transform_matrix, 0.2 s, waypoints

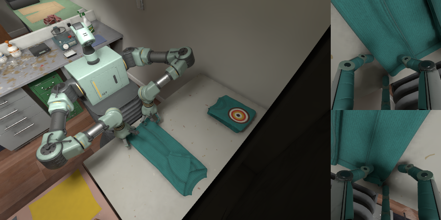R 353 -97 16, 0 7 -100, 0 -100 -7, 64, tips 0 -40 147, 35 20 147, -34 20 147. L 348 85 16, 0 -6 -100, 0 -100 6, 64, tips 0 40 147, 34 -20 147, -34 -20 147. Base. Camera 896 -237 901, -48 39 -78, 69 72 -6
right matrix: 1.000 0.002 0.003 0.353 0.002 -0.998 0.067 -0.097 0.003 -0.067 -0.998 0.016; gripper: 0.064; thumb: 0.000 -0.040 0.147; index: 0.035 0.020 0.147; middle: -0.034 0.020 0.147
left matrix: 1.000 0.002 0.005 0.348 0.002 -0.998 -0.060 0.085 0.005 0.060 -0.998 0.016; gripper: 0.064; thumb: 0.000 0.040 0.147; index: 0.034 -0.020 0.147; middle: -0.034 -0.020 0.147
base: 0.000 0.000 0.000

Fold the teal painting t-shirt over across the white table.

right matrix: 1.000 0.002 0.003 0.354 0.002 -0.998 0.067 -0.097 0.003 -0.067 -0.998 0.015; gripper: 0.056; thumb: 0.000 -0.036 0.146; index: 0.029 0.017 0.146; middle: -0.028 0.017 0.146
left matrix: 1.000 0.004 0.003 0.349 0.004 -0.998 -0.060 0.086 0.003 0.060 -0.998 0.015; gripper: 0.056; thumb: 0.000 0.035 0.145; index: 0.029 -0.016 0.145; middle: -0.029 -0.017 0.145
